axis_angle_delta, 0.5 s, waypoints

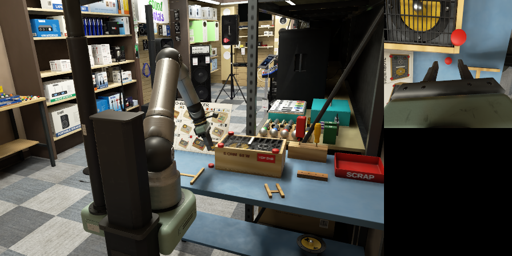R 590 28 116, 5 -34 -94, -98 -17 1, 49. Base. Camera -688 -463 655, 86 40 -31, 40 -91 -4

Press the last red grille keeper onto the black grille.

position: 0.0 0.0 -6.3; rotation: 0.60 -0.26 0.76 0.3
base: 0.0 0.0 0.0
